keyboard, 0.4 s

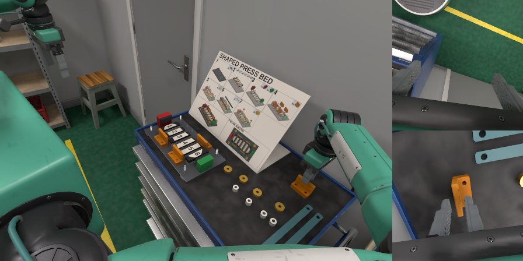R 375 535 428, -1 100 -2, -81 -1 -58, 21. L -427 318 665, 0 100 0, -73 0 69, 110. Base. Camera 593, 3 64 76, 100 -5 0

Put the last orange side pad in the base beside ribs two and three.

R> a1 f18
